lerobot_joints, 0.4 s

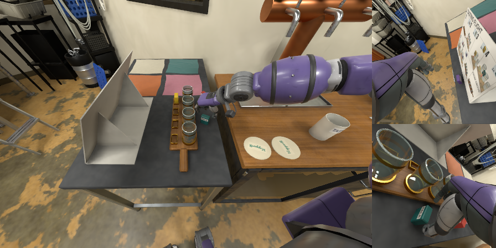R joints 125 68 -123 115 58 -33 17, 504 -253 919, 18 -19 -97, 73 68 0, 40, tips 15 9 124, 15 84 125, 6 44 74, -10 41 66. L joints 95 68 -32 120 76 -102 40, 450 300 1184, 0 0 -100, -100 0 0, 96, tips 15 12 123, 21 -106 124, 4 -106 125, -13 -107 122. Torso joints 447. Base. Head -20 50. Camera 152 -26 1327, 61 -22 -77, -34 -94 0
{"right_j1.pos": 125.2, "right_j2.pos": 67.7, "right_j3.pos": -123.0, "right_j4.pos": 114.6, "right_j5.pos": 57.6, "right_j6.pos": -33.1, "right_j7.pos": 16.5, "right_grip.pos": 41, "right_thumb_x.pos": 15.4, "right_thumb_y.pos": 9.3, "right_thumb_z.pos": 124.0, "right_index_x.pos": 14.9, "right_index_y.pos": 84.0, "right_index_z.pos": 125.3, "right_middle_x.pos": 6.3, "right_middle_y.pos": 43.5, "right_middle_z.pos": 74.3, "right_ring_x.pos": -10.0, "right_ring_y.pos": 40.6, "right_ring_z.pos": 66.0, "left_j1.pos": 95.1, "left_j2.pos": 68.1, "left_j3.pos": -31.6, "left_j4.pos": 119.8, "left_j5.pos": 76.2, "left_j6.pos": -102.3, "left_j7.pos": 40.2, "left_grip.pos": 100, "left_thumb_x.pos": 15.1, "left_thumb_y.pos": 12.0, "left_thumb_z.pos": 123.1, "left_index_x.pos": 21.1, "left_index_y.pos": -105.7, "left_index_z.pos": 124.2, "left_middle_x.pos": 4.0, "left_middle_y.pos": -106.2, "left_middle_z.pos": 125.3, "left_ring_x.pos": -12.5, "left_ring_y.pos": -106.9, "left_ring_z.pos": 121.5, "t1.pos": 447.2, "forward.pos": 0.0, "left.pos": 0.0, "turn_left.pos": 0.0, "pan.pos": -20.0, "tilt.pos": 49.9}

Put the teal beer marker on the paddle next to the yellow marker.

{"right_j1.pos": 121.3, "right_j2.pos": 66.6, "right_j3.pos": -122.2, "right_j4.pos": 113.3, "right_j5.pos": 52.8, "right_j6.pos": -31.7, "right_j7.pos": 20.4, "right_grip.pos": 41, "right_thumb_x.pos": 15.4, "right_thumb_y.pos": 9.4, "right_thumb_z.pos": 124.0, "right_index_x.pos": 14.9, "right_index_y.pos": 84.2, "right_index_z.pos": 125.3, "right_middle_x.pos": 6.3, "right_middle_y.pos": 43.9, "right_middle_z.pos": 74.3, "right_ring_x.pos": -10.1, "right_ring_y.pos": 40.6, "right_ring_z.pos": 65.9, "left_j1.pos": 95.1, "left_j2.pos": 68.1, "left_j3.pos": -31.6, "left_j4.pos": 119.8, "left_j5.pos": 76.2, "left_j6.pos": -102.3, "left_j7.pos": 40.2, "left_grip.pos": 100, "left_thumb_x.pos": 15.1, "left_thumb_y.pos": 12.0, "left_thumb_z.pos": 123.1, "left_index_x.pos": 21.1, "left_index_y.pos": -105.7, "left_index_z.pos": 124.2, "left_middle_x.pos": 4.0, "left_middle_y.pos": -106.2, "left_middle_z.pos": 125.3, "left_ring_x.pos": -12.5, "left_ring_y.pos": -106.9, "left_ring_z.pos": 121.5, "t1.pos": 447.1, "forward.pos": -0.1, "left.pos": -0.1, "turn_left.pos": 0.0, "pan.pos": -20.0, "tilt.pos": 49.8}
